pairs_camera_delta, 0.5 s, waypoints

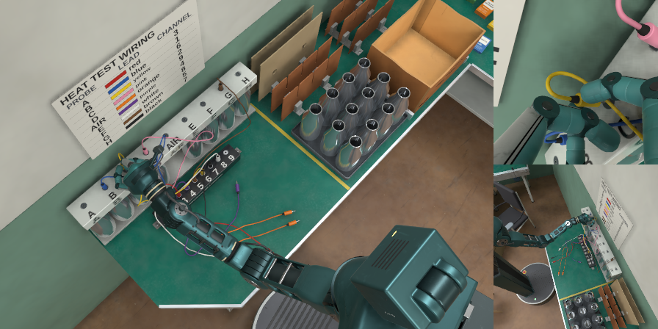R -357 -7 1339, -66 -40 63, 27 66 70, 23, tips 0 29 104, 13 7 135, -14 8 138. Base. Camera 1505, 1 -39 -92

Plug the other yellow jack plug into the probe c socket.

position x=-2 y=+5 z=+12 grip=-15 thumb thumb_x=+0 thumb_y=+0 thumb_z=+0 index index_x=-8 index_y=-4 index_z=-5 middle middle_x=+12 middle_y=-8 middle_z=-10 | base forward=+0 left=+0 turn_left=+0.0
